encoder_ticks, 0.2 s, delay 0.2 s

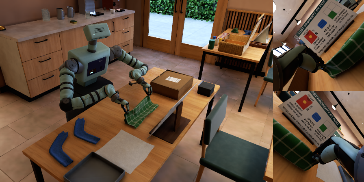R joints 59 51 -52 122 38 -92 98, 574 -120 85, 37 3 -93, 92 10 38, 0, tips 13 29 104, 18 39 105, 3 38 105. L joints 47 50 -41 129 38 -105 100, 545 167 85, 38 3 -93, -92 -4 -38, 0, tips 11 -30 104, 18 -38 104, 4 -37 105. Torso joints 144. Base. Camera 1395 -1038 968, -55 67 -50, 77 64 2
2725,2631,1460,3433,2483,1005,3167,0,13,29,104,18,39,105,3,38,105,2587,2614,1584,3516,2480,855,3190,0,11,-30,104,18,-38,104,4,-37,105,144,0,0,2048

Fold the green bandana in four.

2630,2629,1427,3486,2327,1017,3211,0,17,62,87,15,17,90,5,26,97,2505,2606,1524,3557,2324,874,3225,0,17,-64,86,14,-16,90,5,-27,97,144,0,0,2048
